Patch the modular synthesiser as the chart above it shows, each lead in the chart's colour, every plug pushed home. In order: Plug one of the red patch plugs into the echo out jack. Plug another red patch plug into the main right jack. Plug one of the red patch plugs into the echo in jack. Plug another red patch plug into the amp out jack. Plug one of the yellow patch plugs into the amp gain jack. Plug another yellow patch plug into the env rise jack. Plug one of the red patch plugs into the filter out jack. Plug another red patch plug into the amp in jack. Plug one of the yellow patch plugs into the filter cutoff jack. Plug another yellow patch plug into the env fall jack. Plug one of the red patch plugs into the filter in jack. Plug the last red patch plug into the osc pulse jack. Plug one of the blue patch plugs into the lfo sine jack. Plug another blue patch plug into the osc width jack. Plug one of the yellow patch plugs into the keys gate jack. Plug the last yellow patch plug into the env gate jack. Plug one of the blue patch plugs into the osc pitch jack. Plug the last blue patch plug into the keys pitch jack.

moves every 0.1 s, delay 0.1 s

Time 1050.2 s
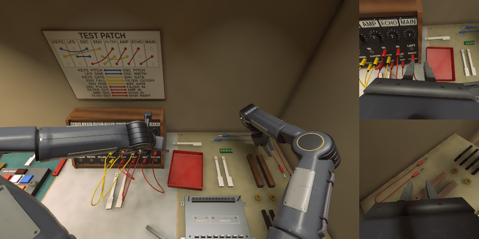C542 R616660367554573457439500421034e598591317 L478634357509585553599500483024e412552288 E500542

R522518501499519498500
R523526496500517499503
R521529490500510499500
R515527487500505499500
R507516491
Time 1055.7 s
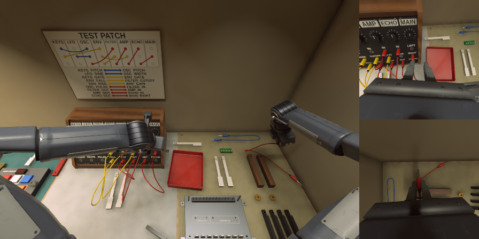C542 R621646370537592511512507401012e614573290 L478634357509585552599500483024e412553288 E500542

R490483503499482506500
R491482502498481506500
R492482500497481505500e505502494
R493481499497481505500
R493481498497481504500
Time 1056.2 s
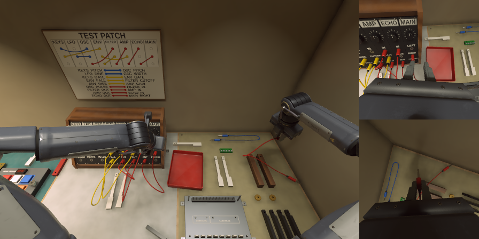C542 R617638372522596517544506410012e616572285 L478634357509585552599500483024e412553288 E500542

R494480497496481503500
R494479495495481501500
R495478495495481500500
R495476494496480500500
R496475493496480499500
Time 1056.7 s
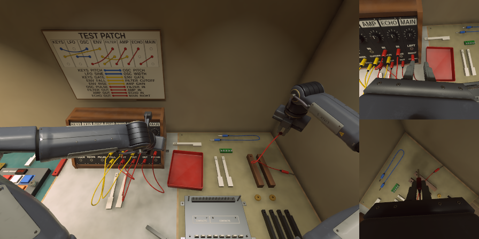C542 R614627370513598515572502431012e616571283 L478634357509585552599500483024e412553288 E500542

R497475492496481497500
R497474492496481496500
R498472493497482495500
R500470493498481494500
R502469493499482492500
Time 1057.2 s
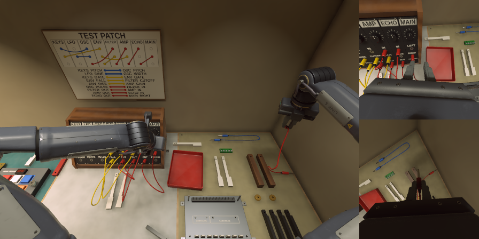C542 R613614367514598513591493459012e614567282 L478634357509585552599500483024e412553288 E500542

R503469493500482492500
R503467494502482491500e496490490
R504466493503483491500
R505465494504483491500
R506463494504483491500
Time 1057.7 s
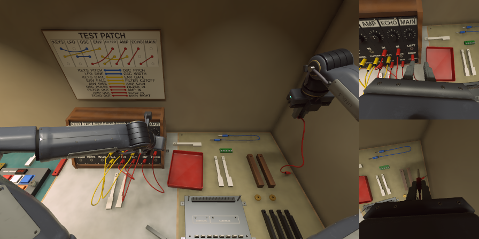C542 R615597364523595522597479490012e611561277 L478634357509585552599500483024e412553288 E500542

R506461495505483491500
R507462495506484493500
R507465495507486494500
R507471496506489496500
R506478496505493498500
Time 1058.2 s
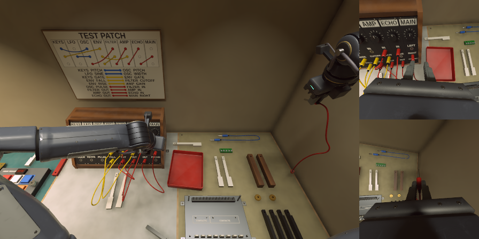C542 R619579362527588538593465514012e609554267 L478634357509585552599500483024e412553288 E500542

R506483497504496500500
R506485497504497500500
R505485497504497499500
R504485496505497499500
R503484497505496500500
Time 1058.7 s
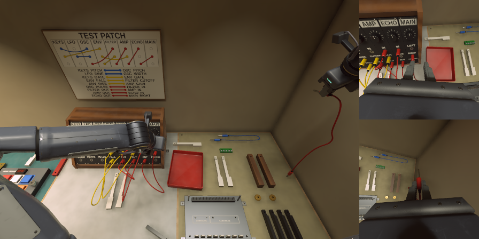C542 R622570361525585547591463519012e608553263 L478634357509585552599500483024e412553288 E500542

R501483498504496500500e502502498
R498479499505496500500e502502499
R494468499509493501500
R491458498512490502500 L499499499499499500500
R484459497514488503500 L501498496496496500500
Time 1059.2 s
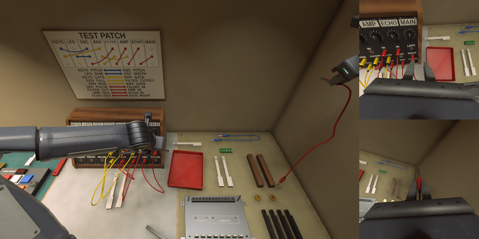C542 R622558361519578559589461523012e608553260 L478634357509585552599500483024e412553288 E500542

R477470496513487504500 L503497493493492501503
R471480495513486505500 L505498491489488501500
R469487494512487507500 L505499490488486501507
R467490494511487509500 L505501490487486500500
R464491492509487510500 L504502490486485499512
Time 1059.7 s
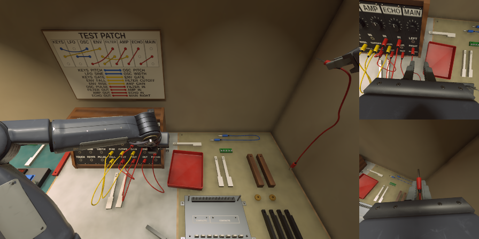C542 R609545359496563577586463535012e613556253 L480633354500592539600500501029e416553293 E500542

R459492491507487510500 L503504492486485499500
R453493491506487511500e511513498 L503505492487485498506
R447494490505487512500 L504506492487486497500
R442494489504487512500 L503507492487485496506
R440494489502487513500 L503507493487485496500
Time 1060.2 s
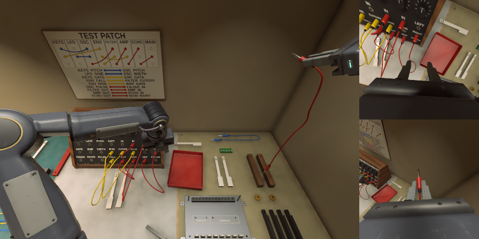C542 R585542355466550580583475550012e620564251 L483636350496599514596500528048e420557301 E500542

R440494489501487513500e503505511 L503508493488486495507
R439494488501487513500e502504512 L503508493488486494500
R438494487500486512500e501503515 L502509493488485494508
R439494487500486512500e500503519 L503509494488485493500
R440495488501486511500 L503510495489486492507
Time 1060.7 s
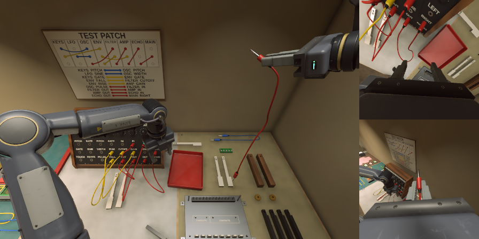C542 R554539350439538569572492569012e622567257 L485641347505599492585500552063e420562307 E500542

R440494487502485511500e501510532 L503510494489486491500
R439494486503485511500e499510536 L503510494490485491508
R440494486504485511500e496508535 L503511495490485491500
R441494485505485510500e493506534 L502511494490485490509
R448494487505487508500e491507535 L502511495491486490500
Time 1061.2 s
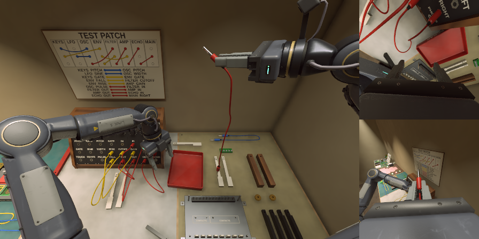C542 R523536343417521551552500585012e621570272 L486646344525594477568500573085e415569309 E500542

R454496489504491506500e488503531 L503511495492486489505e478522500
R463498492502496503500 L503510496494488490500e476526500
R468498494 L501508496495490492500e478525500
R471499495 L501504497497494496500e487516500
R473499496
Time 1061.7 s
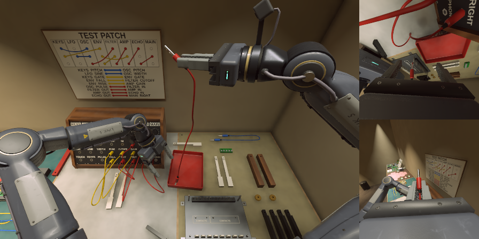C542 R503535340410513542543500590012e615568283 L488651342544586473552500586092e405579309 E500542

R484500498
L500499499
hold
R501499498
hold
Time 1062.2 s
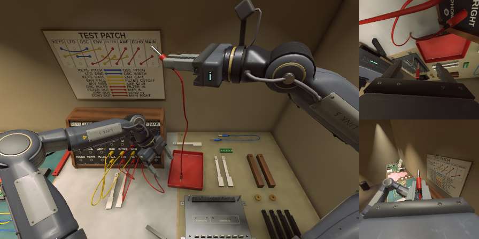C542 R496535339410513543543500590012e611563283 L488652342546585473550500587092e404581309 E500542

hold
hold
hold
hold
R493500498
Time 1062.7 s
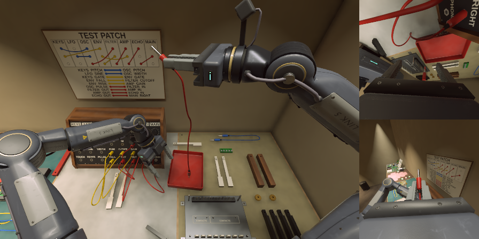C542 R496535339410513543543500590012e611563283 L488652342546585473550500587092e404581309 E500542

R486500497
R488499497
hold
hold
hold
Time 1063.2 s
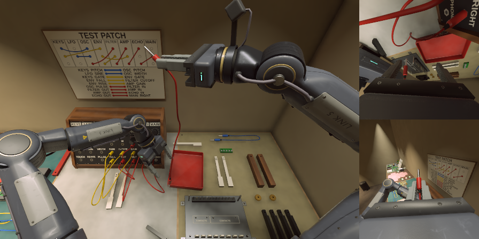C542 R492535339410513543543500590012e609561283 L488652342546585473550500587092e404581309 E500542

hold
hold
hold
hold
hold
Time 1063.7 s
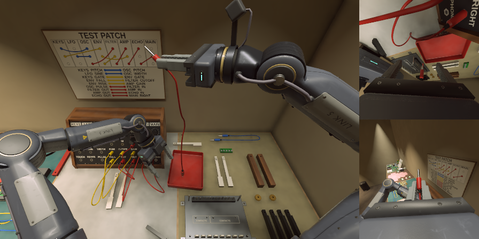C542 R492535339410513543543500590012e609561283 L488652342546585473550500587092e404581309 E500542

hold
hold
hold
hold
hold
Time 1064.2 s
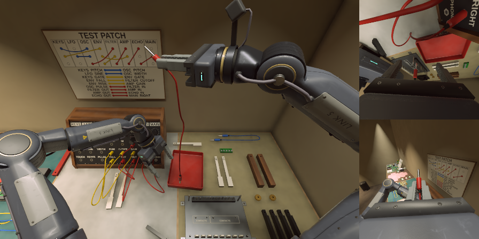C542 R492535339410513543543500590012e609561283 L488652342546585473550500587092e404581309 E500542

hold
hold
hold
hold
hold
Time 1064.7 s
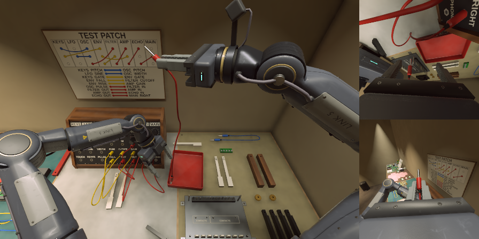C542 R492535339410513543543500590012e609561283 L488652342546585473550500587092e404581309 E500542

hold
hold
hold
hold
hold
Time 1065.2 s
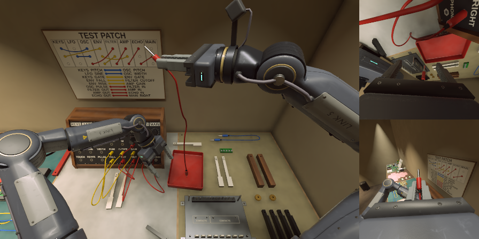C542 R492535339410513543543500590012e609561283 L488652342546585473550500587092e404581309 E500542

hold
hold
hold
hold
hold
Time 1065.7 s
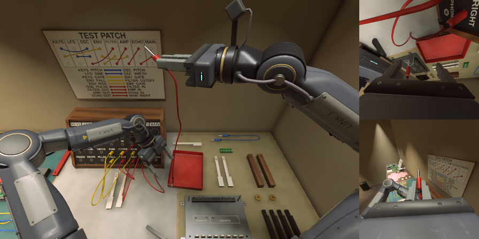C542 R492535339410513543543500590012e609561283 L488652342546585473550500587092e404581309 E500542

hold
hold
hold
hold
hold
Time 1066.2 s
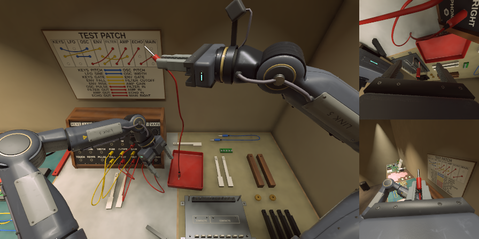C542 R492535339410513543543500590012e609561283 L488652342546585473550500587092e404581309 E500542

hold
hold
hold
hold
hold
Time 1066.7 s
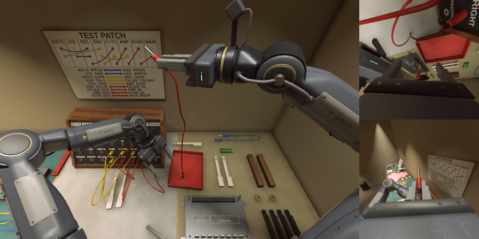C542 R492535339410513543543500590012e609561283 L488652342546585473550500587092e404581309 E500542

hold
hold
hold
hold
hold
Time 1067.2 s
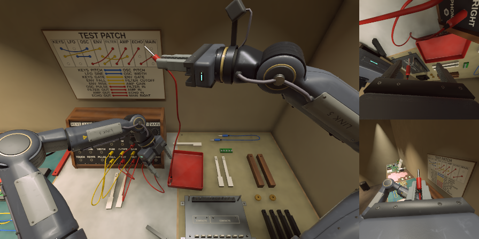C542 R492535339410513543543500590012e609561283 L488652342546585473550500587092e404581309 E500542

hold
hold
hold
hold
hold
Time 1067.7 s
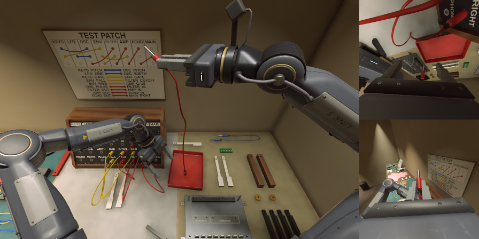C542 R492535339410513543543500590012e609561283 L488652342546585473550500587092e404581309 E500542

hold
hold
hold
hold
hold
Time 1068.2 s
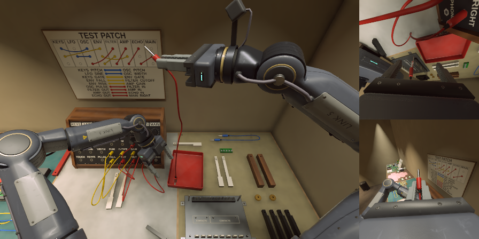C542 R492535339410513543543500590012e609561283 L488652342546585473550500587092e404581309 E500542

hold
hold
hold
hold
hold
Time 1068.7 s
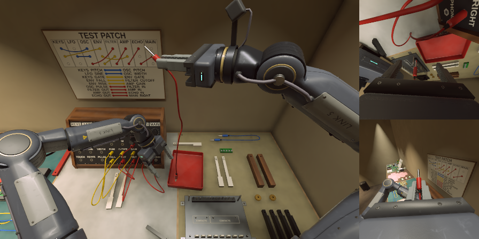C542 R492535339410513543543500590012e609561283 L488652342546585473550500587092e404581309 E500542

hold
hold
hold
hold
hold
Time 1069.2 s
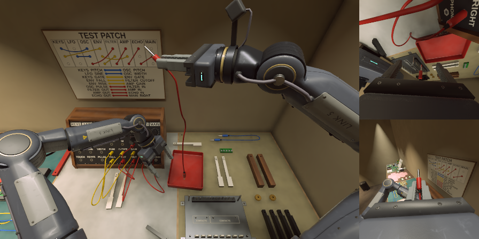C542 R492535339410513543543500590012e609561283 L488652342546585473550500587092e404581309 E500542

hold
hold
hold
hold
hold
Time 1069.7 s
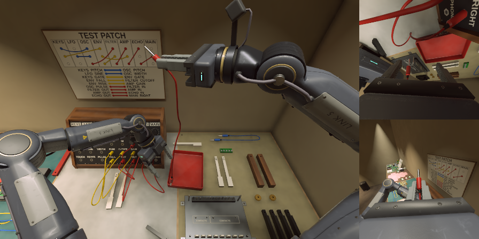C542 R492535339410513543543500590012e609561283 L488652342546585473550500587092e404581309 E500542

hold
hold
hold
hold
hold
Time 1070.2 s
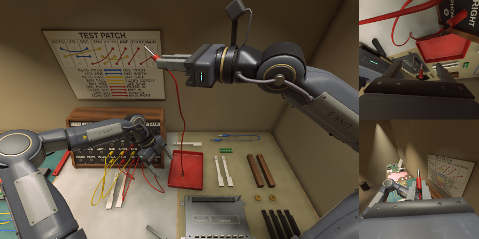C542 R492535339410513543543500590012e609561283 L488652342546585473550500587092e404581309 E500542

L513500491500500500505
L527500483500500500511
L535501478
L533501480501500500493
L524500485
